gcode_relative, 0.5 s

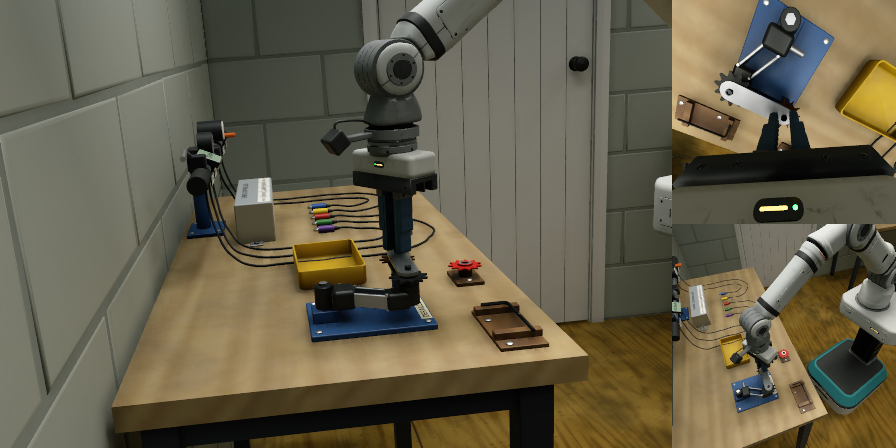R 699 0 88, 1 0 -100, 28 -96 0, 14. Camera 1099 828 352, -35 -91 -25, -93 37 -7

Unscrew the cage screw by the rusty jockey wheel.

G91 G1 X0.2 Y-0.2 Z-0.4 A0.0 B0.0 C11.4 S0.0
